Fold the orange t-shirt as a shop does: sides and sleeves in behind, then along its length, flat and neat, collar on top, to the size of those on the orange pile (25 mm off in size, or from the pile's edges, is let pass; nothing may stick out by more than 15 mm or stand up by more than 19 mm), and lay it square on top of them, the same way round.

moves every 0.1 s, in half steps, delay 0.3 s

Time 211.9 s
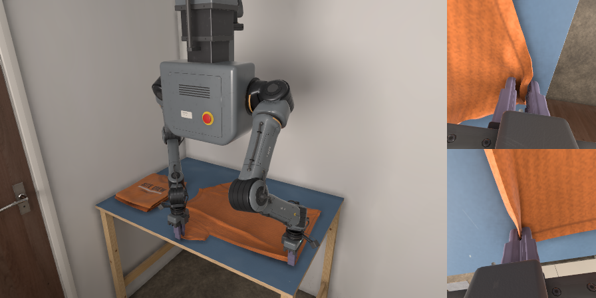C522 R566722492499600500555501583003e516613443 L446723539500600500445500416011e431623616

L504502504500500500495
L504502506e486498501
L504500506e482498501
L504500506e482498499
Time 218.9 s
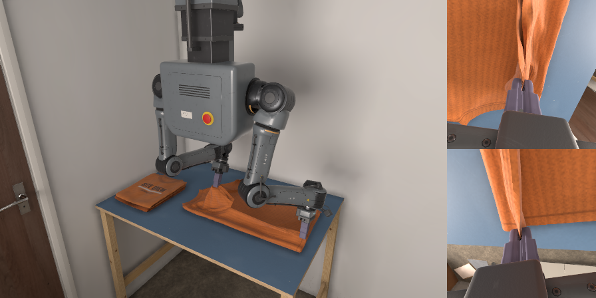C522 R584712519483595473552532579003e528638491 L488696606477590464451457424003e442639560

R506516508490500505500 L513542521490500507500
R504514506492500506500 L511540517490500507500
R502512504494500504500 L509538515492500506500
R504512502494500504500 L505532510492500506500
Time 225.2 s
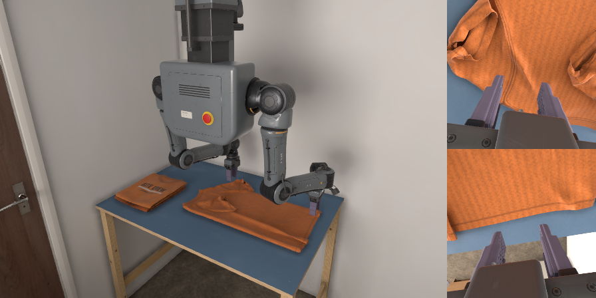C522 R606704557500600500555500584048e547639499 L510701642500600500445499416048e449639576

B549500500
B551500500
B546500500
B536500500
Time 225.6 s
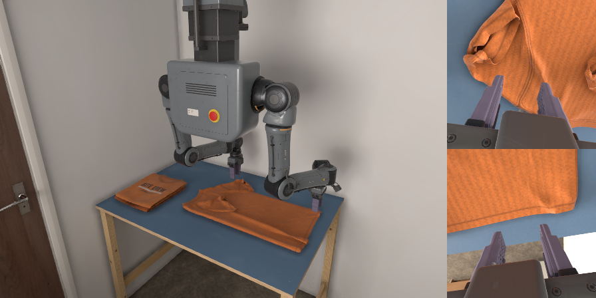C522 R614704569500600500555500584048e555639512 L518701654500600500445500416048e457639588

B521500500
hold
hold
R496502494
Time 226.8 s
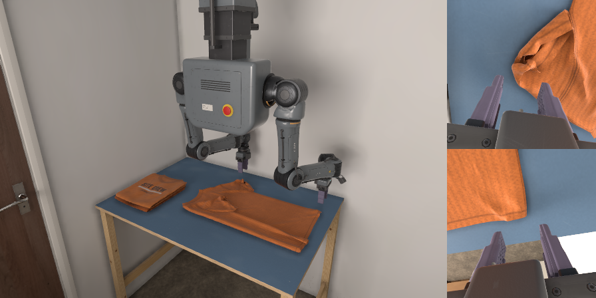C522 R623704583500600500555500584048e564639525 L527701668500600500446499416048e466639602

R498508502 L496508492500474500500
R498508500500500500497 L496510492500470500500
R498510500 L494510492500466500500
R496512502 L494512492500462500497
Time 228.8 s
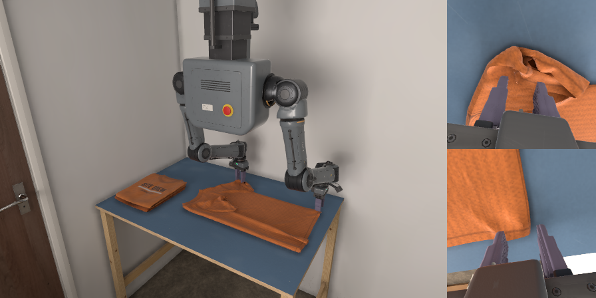C522 R621717584500600499555501584041e573638517 L523715661500600500570500428036e470639593

R500514500 L500516498500482500500
R498512500 L500516500
R500510502 L500512500
R500510502 L500510500
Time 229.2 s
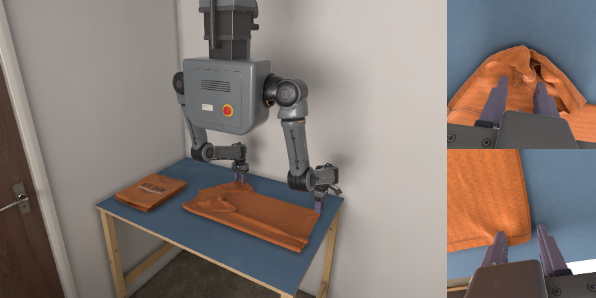C522 R621720583500600500555500584041e575638516 L523719660500600500584500445036e473638592

R500508500 L500508500
R500504500 L500506500
R500502500
hold
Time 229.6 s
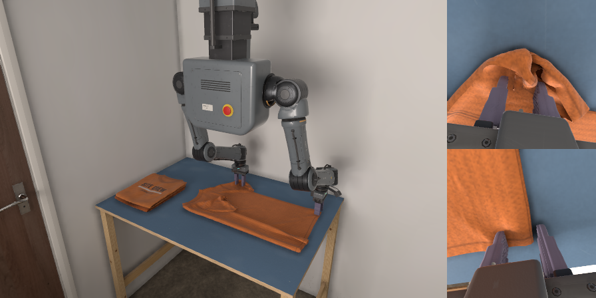C522 R620723584500600500555500584041e577637516 L523722660500600500584500446036e475638592

hold
R500500500500500500492 L498502500500500500492
hold
hold
hold
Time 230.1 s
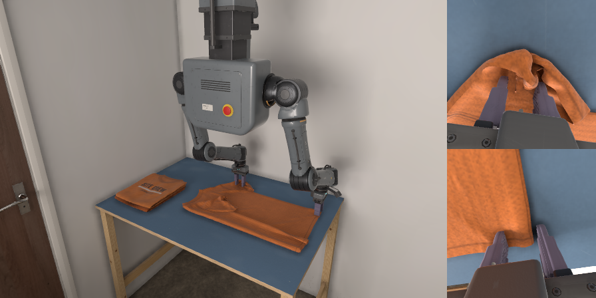C522 R621723584500600500555500584041e577637516 L522722660500600500584500446036e475638592

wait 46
R500500500500500500490 L500500500500500500495
R500500500500500500490
R498500498500500500490 L500500500500500500490
hold
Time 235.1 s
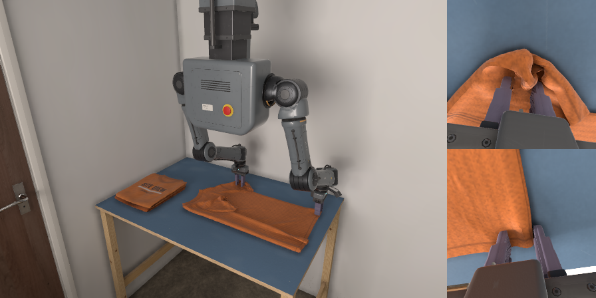C522 R621723584500600500555500584033e577637516 L522722660500600500584500446028e475638592

R498500496 L500500500500500500492
R496500496500500500490
R496500494500500500490 L500500500500500500497
R496502494500500500492
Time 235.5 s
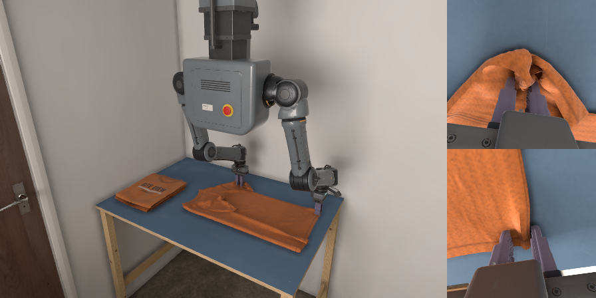C522 R620723583500600500555500584023e577637515 L522722660500600500584500446010e475638592

R496502494500500500493 L500500500500500500495
R496500494
R496500496
R496500496
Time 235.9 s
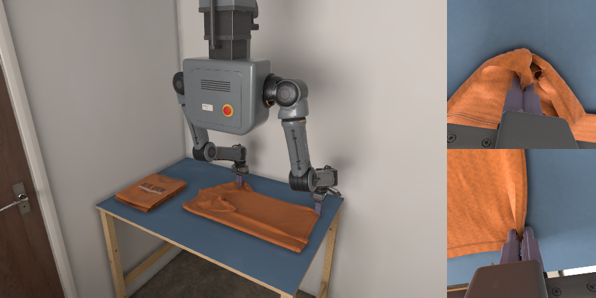C522 R620723582500600500555500584004e576637514 L522722660500600500584500446002e475638592

hold
R498500498
hold
hold
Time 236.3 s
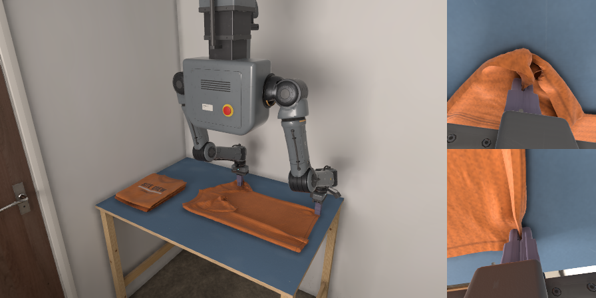C522 R619723581500600500555500584004e575637513 L522722660500600500584500445002e475638592

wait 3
Le482504505
Le467506510
L498500500e465504512
Le469504512
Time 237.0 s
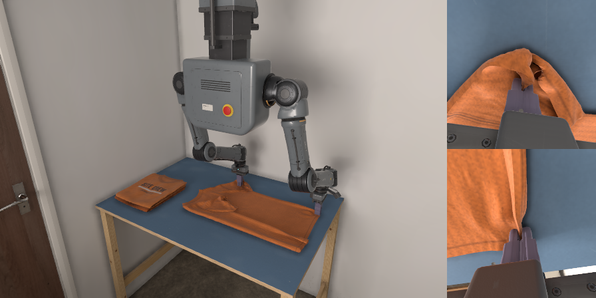C522 R619723581500600500555500584004e575637513 L523722660500600500584500446002e473638593

Le473504512
Le475502515
Le477500517
L500500500500500500500e481500517
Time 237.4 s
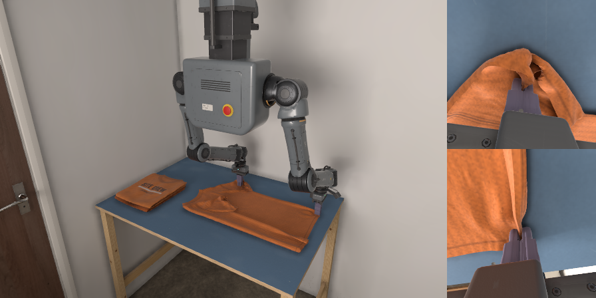C522 R619723581500600500555500584004e575637513 L522722660500600500584500445002e466639596

L500494502e487500511
R500496500 L502486502
R500492500 L502476502
R500490498 L502468502
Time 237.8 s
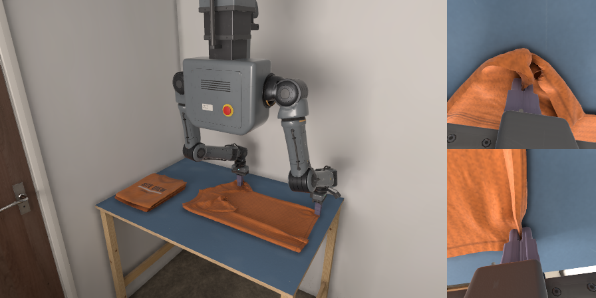C522 R619723581500600500555500584004e575637513 L522722660500600500584500445002e462639599

R498488498 L502458504
R498484498 L502452502
R498484496 L500450500
R496484494 L500448500
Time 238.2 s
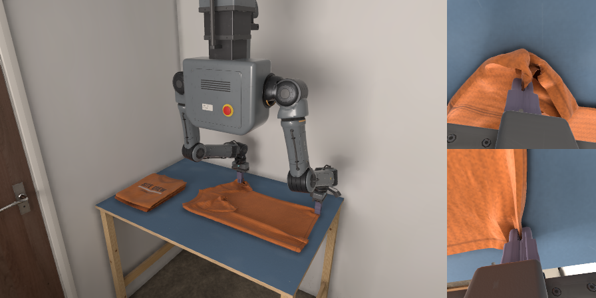C522 R619720581500600500555500584004e574638513 L523714661500600500584500445002e461639598

R494484494 L498448498
R496484494 L496448494
R496486492 L494452492
R494488492 L495454490
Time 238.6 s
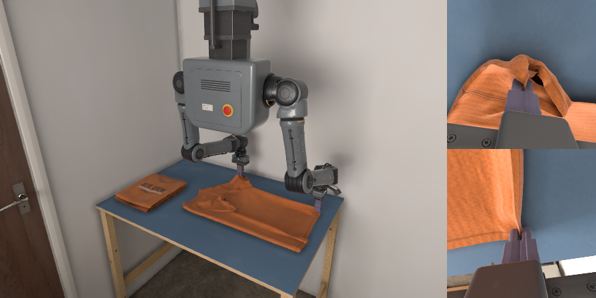C522 R618717579500600500555500584004e571638513 L523703661500600500584500445002e460639596

R492488492 L493456488
R493488490 L491458485
R493488488 L487460481
R493490488 L487462479
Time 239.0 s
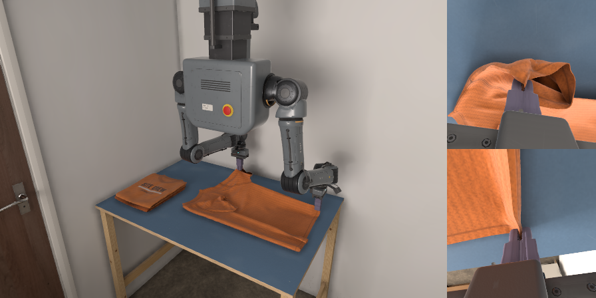C522 R617714578500600500555500584004e567638512 L521692658500600500584500445002e459639593

R493490488 L485466477
R491492487 L483470475
R491492487 L480472471
R491494485 L478474469
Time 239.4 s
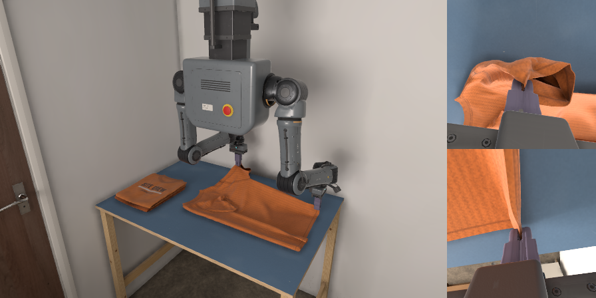C522 R615711575500600500555500584004e563638512 L519684654500600500584500445002e456639589

R491494485 L478478467
R491496485 L478482467
R491496487 L478488469
R493498490 L480492471
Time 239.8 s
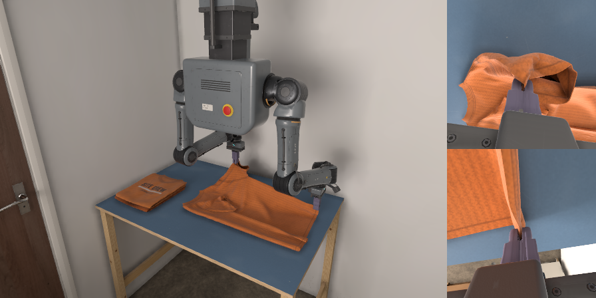C522 R613710572500600500555500584004e559638510 L514678647500600500584500445002e451639583

R494500492 L485494477
R498500494 L491496483
L494498492
R498500500
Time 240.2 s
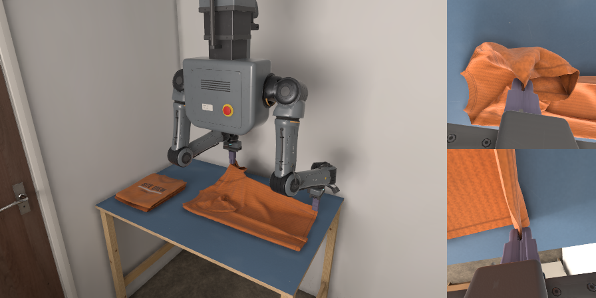C522 R611709569500600500555500584004e557638509 L510676640500600500584500445002e446637578

hold
hold
hold
hold
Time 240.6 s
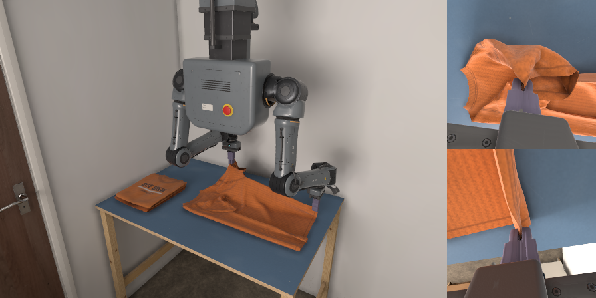C522 R611709569500600500555500584004e557638508 L509676639500600500584500445002e445637578

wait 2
R500500498502500498500 L496502496
R498500496 L495502490
R496500492504500496500 L491504483
R496502494508502494500 L487508481
R497504490508502492500 L483512475
R495504488510500493500 L480514469
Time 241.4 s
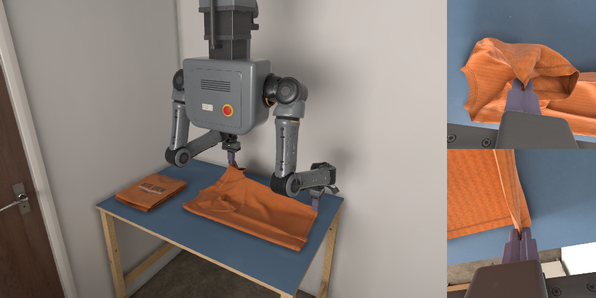C522 R610709568501600501555498584004e557637504 L508676638500600500584500445002e443636576

R493504488512500493500 L478518467502500500500
R491504487514500493500 L476522465504500498500
R491506489515500491500 L476524467506500496500
R491506487513500491500 L478526467506500494500
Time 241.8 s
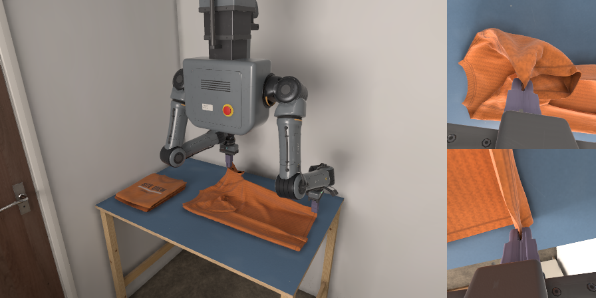C522 R609710566506599509555489583004e561632491 L504679632500600500584500445002e435633572

R493506488513500491500 L478528467508500494500
R493508488515500491500 L478528465508500494500
R491508489515500491500 L476530467508500494500
R493508488515500491500 L478534465506500492500
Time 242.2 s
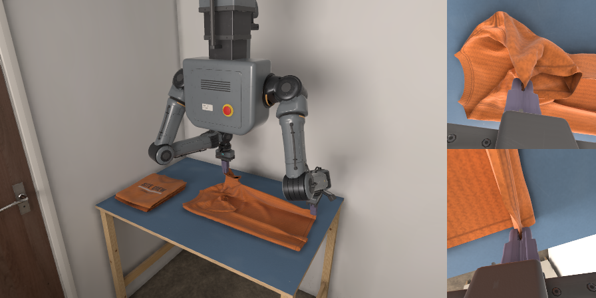C522 R607711564513597519554478581004e564626478 L499684624503600505584501445002e420627572

R495510490513500491500 L480534467506502492500
R493510490513500491500 L482536465506500494500
R494510492515500491500 L480538469508500494500
R495510490513500491500 L480540469508500494500
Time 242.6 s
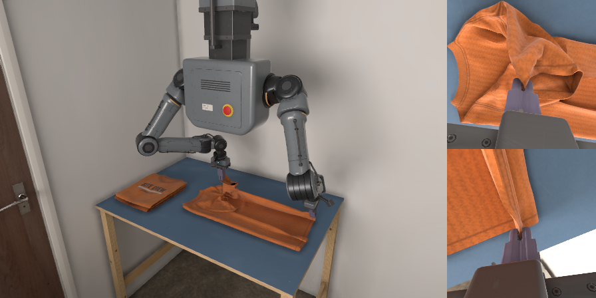C522 R606713561519594529552465578004e563620471 L494692616507599511584500445002e403619588

R497510490513500491500 L478540467506500494500
R497512490513500491500 L478542467506500494500
R495512490513500491500 L480542471508500496500e515512511
R494512492515500491500 L483540475508500496500
